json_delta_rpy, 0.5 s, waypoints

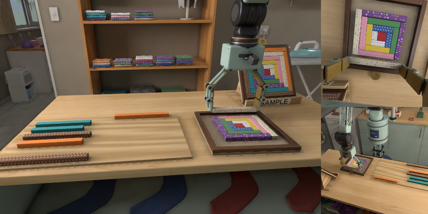R 814 1 41, 0 0 -100, 4 100 0, 168. Base. Camera 105 340 371, 91 -7 -40, -8 -100 0

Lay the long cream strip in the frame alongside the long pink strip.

{"arm": {"position": {"x": -1.1, "y": 1.6, "z": -11.3}, "rotation": {"roll": -0.2, "pitch": -0.1, "yaw": 0.0}, "grip": 0.90}, "base": {"forward": 0.0, "left": 0.1, "turn_left": 0.0}}
